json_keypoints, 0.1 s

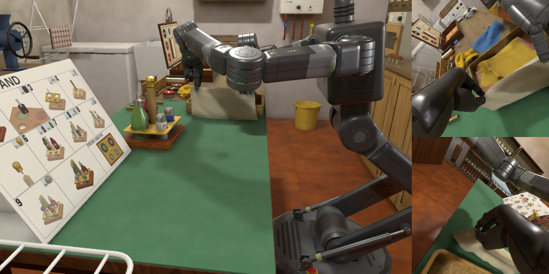R 355 29 107, -1 28 -96, -1 96 28, 0, tips 16 47 121, 23 59 125, 4 56 124, -12 53 122, -28 55 109. L 545 31 117, 0 0 -100, -1 100 0, 0, tips 12 -42 124, 17 -53 126, 6 -45 63, -10 -43 56, -22 -42 51. Base. Camera 316 1232 385, 15 -92 -36, -99 -16 0
{"right": {"points": [355.4, -4.5, 222.4, 354.7, 19.6, 104.4, 354.5, 38.8, 110.0], "thumb": [16.0, 46.7, 121.4], "index": [22.5, 59.0, 125.1], "middle": [3.5, 55.9, 124.5], "ring": [-12.5, 52.7, 121.8], "little": [-27.9, 54.6, 109.0]}, "left": {"points": [544.6, 31.0, 236.9, 544.5, 41.2, 116.9, 544.7, 21.2, 116.9], "thumb": [12.5, -42.2, 124.0], "index": [16.5, -52.8, 126.0], "middle": [6.4, -44.8, 62.7], "ring": [-10.1, -43.2, 55.8], "little": [-21.9, -41.9, 50.8]}, "base": [0.0, 0.0, 0.000]}

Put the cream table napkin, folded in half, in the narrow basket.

{"right": {"points": [354.8, -18.1, 215.1, 354.8, 7.2, 97.4, 354.5, 26.4, 103.2], "thumb": [18.1, 64.6, 112.5], "index": [20.3, 44.5, 119.6], "middle": [4.3, 51.1, 122.2], "ring": [-12.5, 52.6, 121.8], "little": [-27.8, 54.5, 109.0]}, "left": {"points": [544.5, 18.7, 228.7, 544.5, 28.9, 108.7, 544.8, 8.4, 108.7], "thumb": [18.9, -70.6, 109.9], "index": [23.0, -23.2, 110.3], "middle": [6.4, -44.6, 62.8], "ring": [-10.2, -43.5, 55.6], "little": [-21.3, -41.1, 51.3]}, "base": [0.0, -0.1, 0.000]}
